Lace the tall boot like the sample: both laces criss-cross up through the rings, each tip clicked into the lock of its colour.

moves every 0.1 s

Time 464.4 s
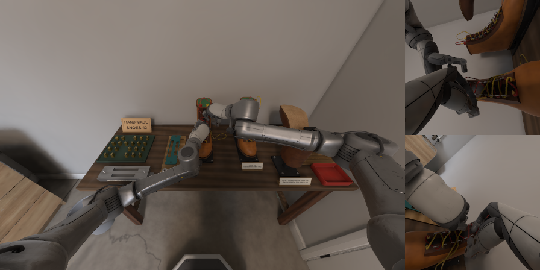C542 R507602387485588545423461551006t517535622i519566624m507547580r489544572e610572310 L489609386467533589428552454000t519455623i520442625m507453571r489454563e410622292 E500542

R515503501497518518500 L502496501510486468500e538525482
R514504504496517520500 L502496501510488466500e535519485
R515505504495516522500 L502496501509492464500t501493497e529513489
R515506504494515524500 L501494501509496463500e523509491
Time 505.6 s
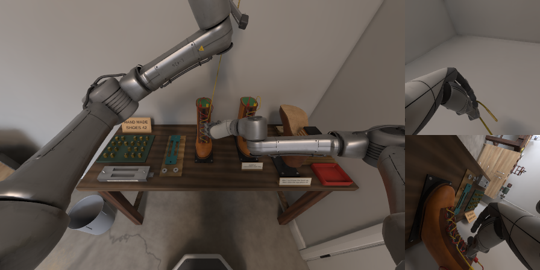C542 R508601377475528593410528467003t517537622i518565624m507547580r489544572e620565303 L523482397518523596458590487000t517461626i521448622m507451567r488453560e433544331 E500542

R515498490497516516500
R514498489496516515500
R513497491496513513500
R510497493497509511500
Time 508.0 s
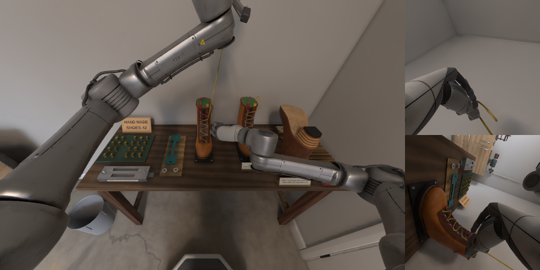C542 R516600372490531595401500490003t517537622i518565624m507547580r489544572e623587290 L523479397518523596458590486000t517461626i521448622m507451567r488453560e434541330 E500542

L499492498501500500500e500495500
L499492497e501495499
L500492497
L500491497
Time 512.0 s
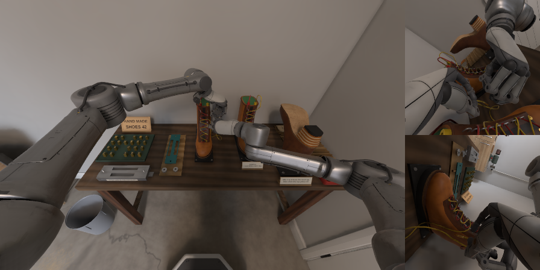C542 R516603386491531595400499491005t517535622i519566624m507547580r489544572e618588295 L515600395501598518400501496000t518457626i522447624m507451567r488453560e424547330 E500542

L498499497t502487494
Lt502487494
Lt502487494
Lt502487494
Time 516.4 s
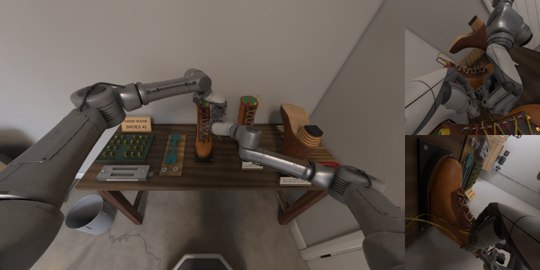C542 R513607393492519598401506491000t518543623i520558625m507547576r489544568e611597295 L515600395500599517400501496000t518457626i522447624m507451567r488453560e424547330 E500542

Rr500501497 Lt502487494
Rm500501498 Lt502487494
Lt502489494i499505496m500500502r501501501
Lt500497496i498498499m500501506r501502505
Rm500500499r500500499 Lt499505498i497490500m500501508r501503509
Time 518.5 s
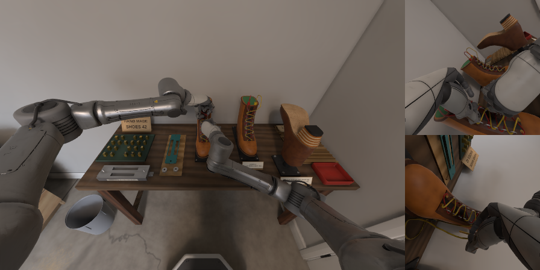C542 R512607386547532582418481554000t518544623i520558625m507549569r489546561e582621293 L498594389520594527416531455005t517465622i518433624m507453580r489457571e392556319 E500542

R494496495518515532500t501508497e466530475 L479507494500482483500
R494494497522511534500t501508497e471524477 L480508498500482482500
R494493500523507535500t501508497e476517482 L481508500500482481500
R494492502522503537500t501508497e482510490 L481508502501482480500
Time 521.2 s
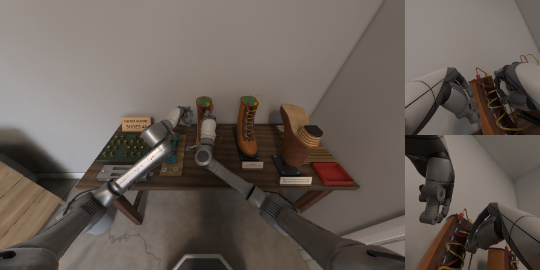C542 R503599394514520597510402519000t518544623i520558625m507549567r489546561e562629288 L482601393558560555490572431005t517465622i518433624m507453580r489457571e398622286 E500542

R498498503500509500500t501508497 L502500503505501500500
R498498503500506500500t501508497 L503499502505502500500
R497499503501502500500t501508497 L503499502506502500500
R497500504500496500500t501508497 L502500503506502500500
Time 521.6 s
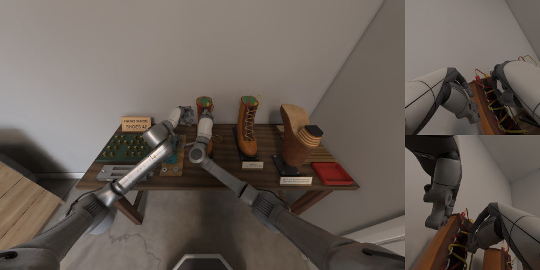C542 R502599396522520595512402518000t518544623i520558625m507549567r489546561e556629290 L483601395560556558489577437005t517465622i518433624m507453580r489457571e400623285 E500542

R497500504500490500500t501508497 L503500502505502500500
R498500504503486499500t501508497 L503499502505502500500
R498501504504484499500t501508497 L503499502505501500500
R497501503502487499500t501508497 L502500503505501500500
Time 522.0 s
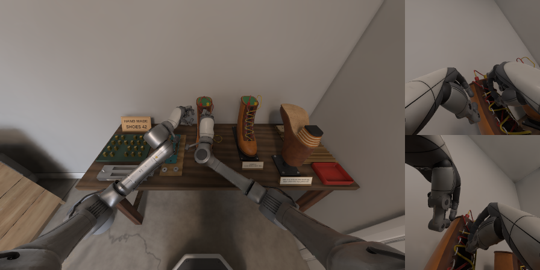C542 R500600398505517598507402517000t518544623i520558625m507549567r489546561e565626292 L483601396561552560487581443005t517465622i518433624m507453580r489457571e402625285 E500542

R496500502500490500500t501508497 L502500503505502499500
R494500501500493500500t501508497 L501500503505502499500
R494500501500495500500t501508497 L502500502504502500500
Rt501508497 L502500500503501500500
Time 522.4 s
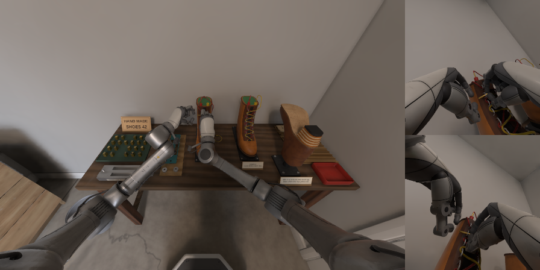C542 R497600399494517598505402517000t518544623i520558625m507549567r489546561e569624294 L484601398563547562486585449005t517465622i518433624m507453580r489457571e405626285 E500542

Rt501508497 L501499499
Rt501508497
Rt501508497
Rt501508497
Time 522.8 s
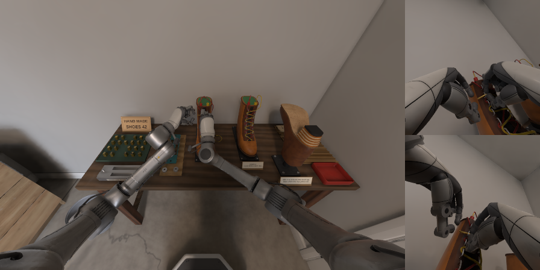C542 R497600399494517598505402517000t518544623i520558625m507549567r489546561e569624294 L484601398563546562486586450005t517465622i518433624m507453580r489457571e405626284 E500542

Rt501508497 Le504501500
Rt501508497 L500498499e508504499
Rt501508497 Le510506498
Rt501508497 Le513507497
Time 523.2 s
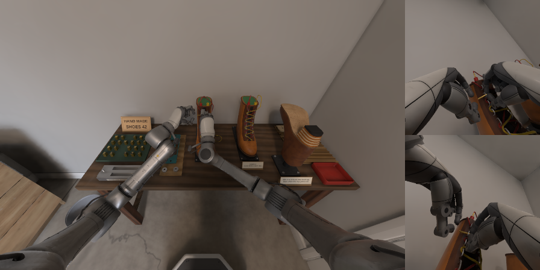C542 R497600399494517598505402517000t518544623i520558625m507549567r489546561e569624294 L484601398563546562486586450005t517465622i518433624m507453580r489457571e407628283 E500542

Rt501508497 L501499499e515507497
Rt501508497 Le518508496
Rt501508497 L502499499500498497500
Rt501508497 L504500500502495492500
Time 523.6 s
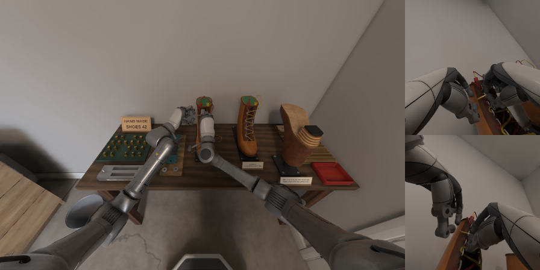C542 R497600399494517598505402517000t518544623i520558625m507549567r489546561e569624294 L485601398564544563490586450005t517465622i518433624m507453580r489457571e415632281 E500542

Rt501508497 L506501501503491487500
Rt501508497 L508502502504488482500
Rt501508497 L509502502503488482500
Rt501508497 L510502501502491487500
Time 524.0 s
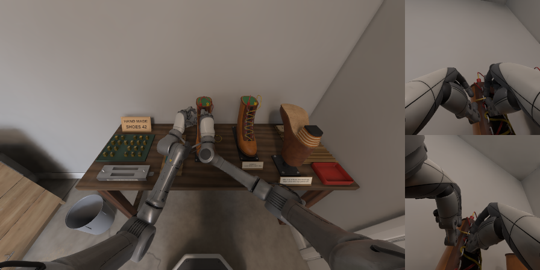C542 R497600399494517598505402517000t518544623i520558625m507549567r489546561e568624294 L487601400562526574518587455005t517465622i518433624m507453580r489457571e440639272 E500542

Rt501508497 L509501501502495493500
Rt501508497 L499499499500500500500t500499500i500501500
Rt501508497 Lt501495500i501505500
Rt501508497 Li501506500
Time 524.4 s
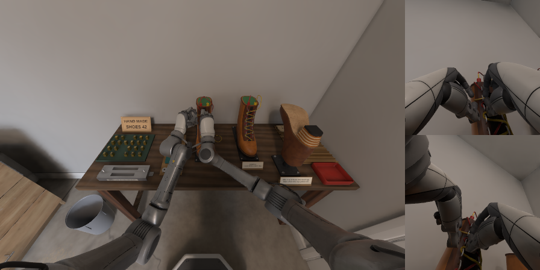C542 R497600399494517598505402517000t518544623i520558625m507549567r489546561e569624294 L488602400562525575520587455002t517463623i519436624m507453580r489457571e445639271 E500542

Rt501508497 Lt501495500i501506500
Rt501508497 Lt501495500i501506500
Rt501508497 Lt500498500i500503500
Rt501508497 Lt499503500i499497500
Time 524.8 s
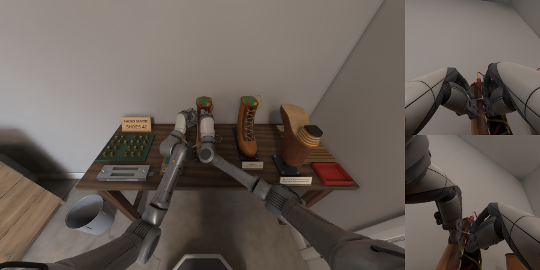C542 R497600399494517598505402517000t518544623i520558625m507549567r489546561e568624294 L488601400562525575520587455000t518458623i520442624m507453580r489457571e445639271 E500542

Rt501508497
Rt501508497
Rt501508497
Rt501508497
Rt501508497
Rt501508497 L498499499
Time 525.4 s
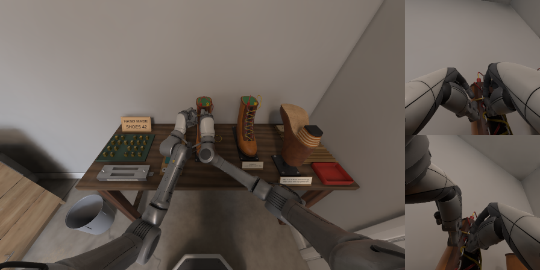C542 R497600399494517598505402517000t518544623i520558625m507549567r489546561e568624294 L488601400562525575520587455001t518462623i519437624m507453580r489457571e445639271 E500542

Rt501508497 L496499499
Rt501508497 L494499499500505499500
Rt501508497 L493500501501513497500
Rt501508497 L495500503505519497500
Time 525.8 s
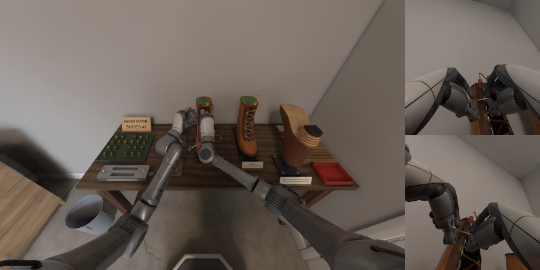C542 R497600399493517598505402517000t518544623i520558625m507549567r489546561e568624294 L486601400571522567516587454001t518462623i519437624m507453580r489457571e432638274 E500542

Rt501508497 L499501503510521498500
Rt501508497 L501501502512518500500
Rt501508497 L504500500511512502500
Rt501508497 L508499499508506502500
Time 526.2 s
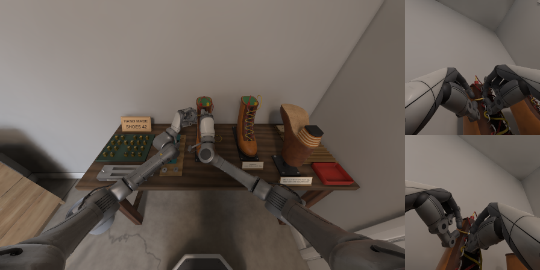C542 R497600399494517598505402517000t518544623i520558625m507549567r489546561e569624294 L488601400584513553507594466001t518462623i519437624m507453580r489457571e406623289 E500542

Rt501508497 L509498499t500499500i500501500
Rt501508497 L507498499t501496500i501505500
Rt501508497 Lt501494500i501506500
Rt501508497 Li501506499
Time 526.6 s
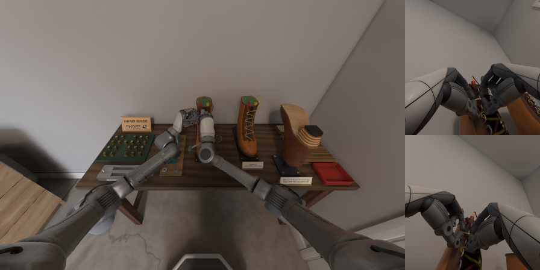C542 R497600399494517598505402517000t518544623i520558625m507549567r489546561e569624294 L490601400584512553507594468000t518458623i519441625m507453580r489457571e407621292 E500542

Rt501507497i501493496m500500501 Lt500499500i500502499
Rt501507497m500500502r500500501 Lt501496498i501505497r500500499
Rt501507497 Lt501492496i502508495m500500497r500500497
Rm500499502r500499502 Lt501489495i502510494
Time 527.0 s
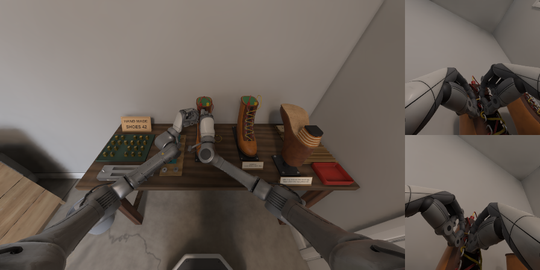C542 R497600399494517598505402517000t518544623i520558624m507549569r489546561e569624294 L490601400584512553506594468000t518457622i520443623m507453578r489456569e407621292 E500542

Rt501507497 Lt501492497i501507496m500500496r500500497
Rt501507497 Lt500496498i500504498m500500497r500500497
Rt500505498i500495498m500500502r500500501 Lt500496498m500500497r500500497
Rt500499499i500501499m499500505r500499504 Lt500496498m500500497r500500497
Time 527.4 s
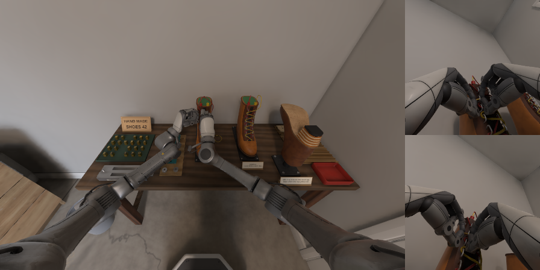C542 R497600399494517598505402517000t518543623i520558624m507548570r489545563e569624294 L490601400584512553506594468000t518457622i520443623m507453575r489456566e407621292 E500542

Rt499493499i499507499m499500507r500498507 Lt500496498m500500497r500499497
Rt499492499i499508499m500498505r500498507
Rt499492500i498508500m500498504r500499505 Lt500495498m500500497r500499498
Rt499497500i499503500m500500502
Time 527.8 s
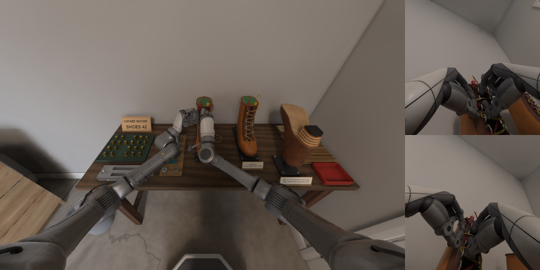C542 R497600399494517598505402517005t517535622i518566624m507546578r489543571e569624294 L490601400584512553506594468000t518457622i520443623m507453571r489455563e407621292 E500542

Rm500500502 Lt500495498m500499498r500499498
Rm500501502
R501499499 L500499499
R502499499 L498499498
R504499498 L495498497499499501500
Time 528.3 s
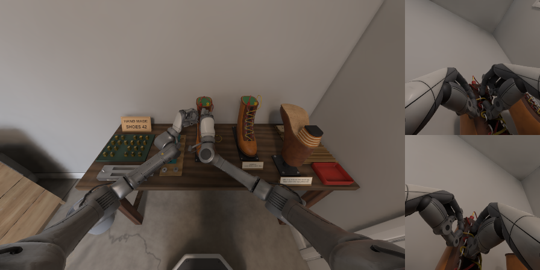C542 R497600399494517598505402517005t517535622i518567623m507546580r489543571e569624294 L490601400584513553506594467000t518457622i520443623m507452570r489454561e407621291 E500542

R506499498 L492498495498497502500
R505499498 L490497493497495503500
R503499497 L490498491496494504500
R500499495 L490497492496494504500
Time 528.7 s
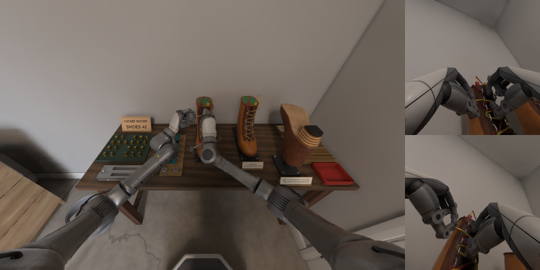C542 R499600399494517598505402517005t517535622i518567623m507547580r489543571e571625293 L485601398579520558504593463000t518457622i520443623m507452570r489454561e406626285 E500542

R498499492 L489498493496494504500
R495498489499499500500 L489498494495493504500
R494496487497496499500 L489497494495492505500
R493494487492491497500 L489496493494491506500
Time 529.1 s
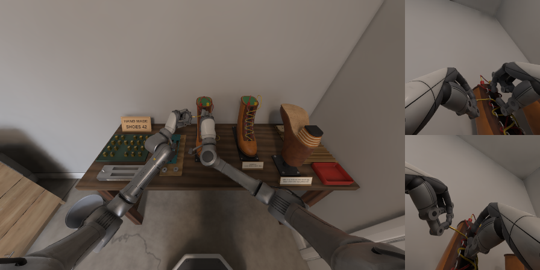C542 R496600394490521597503402521005t517535622i518567623m507547580r489543571e571626291 L480601396571529564502590456000t518457622i520443623m507452570r489454561e410632277 E500542

R491494490486486496500 L489496493492489507500
R487494494484484496500 L489495493491487508500t500494498m500500499r500499500
R484494497486484496500e512489510 L488495492491487509500t500494498
R485495499490488496500 L489496493492488509500t501493497i501506497r500499499
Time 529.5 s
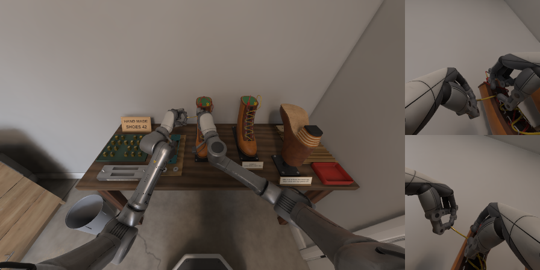C542 R489599392471542586490409540005t517535622i518567623m507547580r489543571e576625291 L473600393554546570500584445000t518457622i520443624m507452569r489454561e424639271 E500542

R489497500494493498500 L491497495494491507500t500495498i500505498m500499499
R493499500 L495497497496494504500t501493497i501506497e511501500
L498498498t500495498i501505498
Lt500495498i501504498
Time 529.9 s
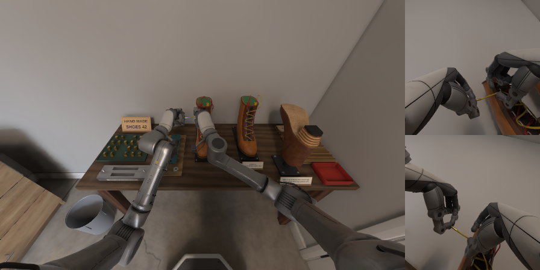C542 R487599392468545583488411543005t517535622i518567623m507547580r489543571e577623294 L471600393547552571501581441000t518457622i520443624m507451568r489453560e430640270 E500542

Lt500495498
Lt500495498
R500500501500500499500 Lt500495498m500501501r500500501
R499501503
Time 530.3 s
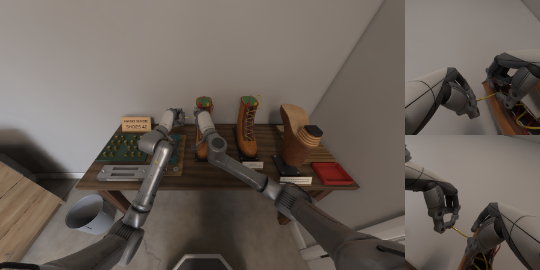C542 R487599393468545583487411543005t517535622i518567623m507547580r489543571e577622294 L471600393547552572500581441000t518457622i520443624m507452568r489453561e430640270 E500542

R497502505501500498500
R496504508501500498500
R496504508501501498500
R497503506500501498500
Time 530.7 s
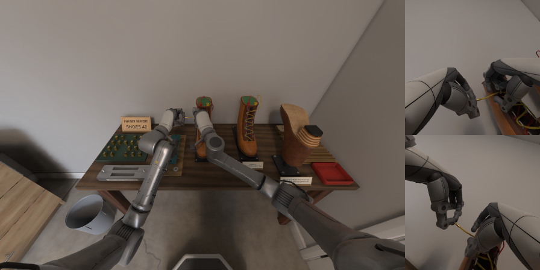C542 R485601396470545584485411543005t517535622i518567623m507547580r489543571e575622295 L471600393547552572500581441000t518457622i520443624m507452569r489453561e430640270 E500542

hold
R500499500
hold
R500499499t500502500i500498500
Rt501505500i501496500
Ri501495500
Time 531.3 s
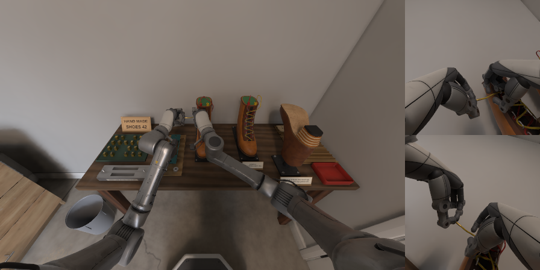C542 R485601397471546584484411543003t517537622i519565624m507547580r489543571e574621296 L471600393547552572500581441000t518457622i520443624m507452569r489453561e430640270 E500542

Rt501505500i501495500
Rt501505500i500495500
Ri500495500
Rt501505500i500495500
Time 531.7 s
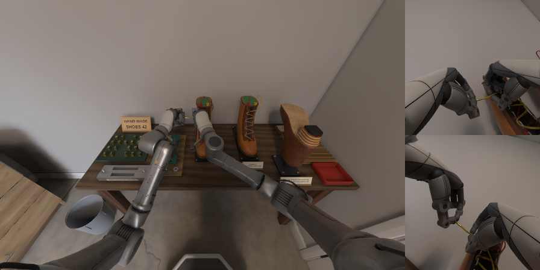C542 R485601397471546584484411543000t518542622i519560624m507547580r489543571e574622296 L471600393547552572500581441000t518457622i520443624m507452569r489453561e430640270 E500542

Rt501505500i501495500
Rt501506500i501495499
Rt500502499i500498499
Rt501506497i501494497r500500499
Rt501509496i501491495m500500497r500500497
hold
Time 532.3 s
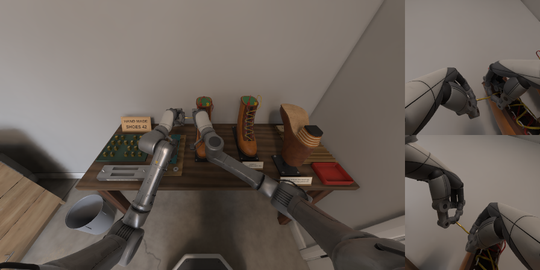C542 R485601397471546584484411543000t518544623i519558624m507547579r489543570e574622296 L471600393547552572500581441000t518457622i520443624m507452569r489453561e430640270 E500542

Rt501509497m500500496r500500497
R501499499t501508497m500500497r500500497
R504499500t501508497m500500497r500500497
R506499501t501508497m500500497r500500497
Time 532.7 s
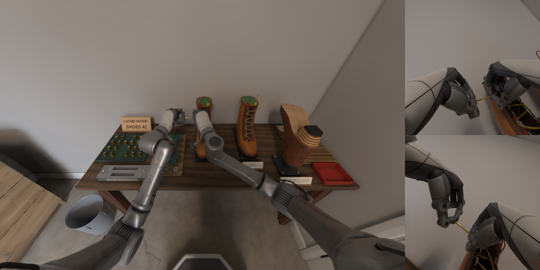C542 R485601397471546584484411543000t519544623i519557624m507547575r489543567e574621296 L471600393547552572500581441000t518457622i520443624m507452569r489453561e430640270 E500542

Rt501508497m500500497r500501497
Rt501508497m500500497r500501497 Lt500494497i500505498
R501499499t501508497m500500497r500501497 Lt501492496i501506497m500499499r500500499
Rt501508497m500500497r500501498 Lt500491496i501507496
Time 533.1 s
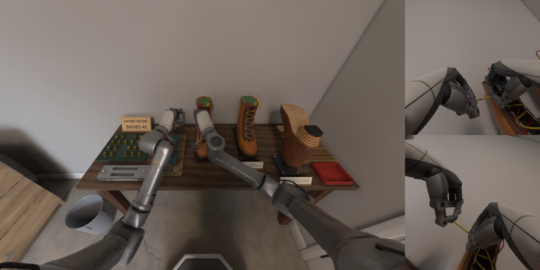C542 R486601397471546584484411543000t519544623i519557624m507547572r489544563e575621296 L472600393547552571500581441000t518457622i519443624m507452569r489453561e430640270 E500542

Rt501508497m500501497r500501498 Lt501490495i502509495
Rt501508497r500501499 Lt501489495i502510495
Rt501508497r500502499 Lt500493497i501506497
Rt501508497m500501499 Lt500498499i500502499
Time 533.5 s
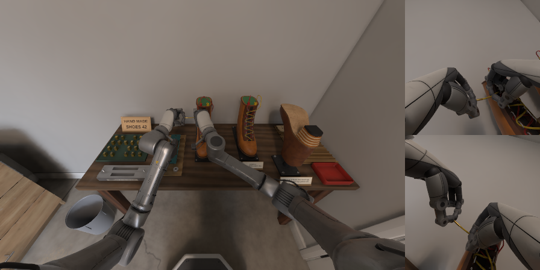C542 R487601397471546584484411543000t519544623i519557624m507548568r489546561e575621296 L472600393547552572500581441000t519456622i520443624m507451568r489453560e430640270 E500542

Rt501508497 Lt500501500i499500500
Rt501508497 Lt500501500i500499500
Rt501508497 Lt500501500i500498500
Rt501508497 Lt499504500i499495500m500499503r500502504
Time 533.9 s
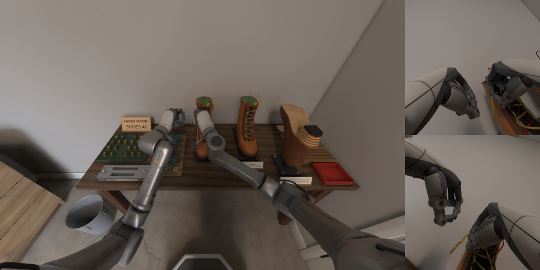C542 R487602397471546584484411543000t519544623i519557624m507549568r489547560e575621296 L471600393547552572500581441000t518457622i519442624m507451568r489453560e430640270 E500542

Rt501508497 Lt499508500i499492500m500502507r500503507
Rt501508497 Lt499507500m499502505r500502508
Rt501508497 Lm499502507r500501506
Rt501508497 Lm499500506r500500504
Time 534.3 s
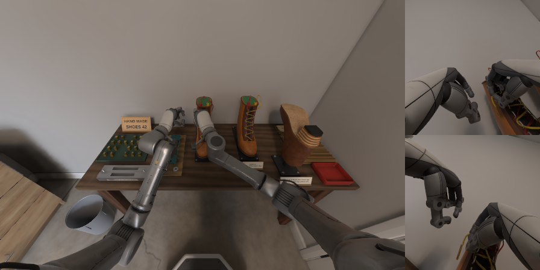C542 R487602397471546584484411543000t519544623i519557624m507549568r489547560e575621296 L471600393547552572500581441005t517464622i518434624m507453574r489456568e430640270 E500542

Rt501508497 L499499498
Rt501508497 L496498497r500500502e493499500
R501498497500501498500t501508497 L493496495501500501500m500500502e485499500
R500497494496503494500t501508497 L490495492502501504500
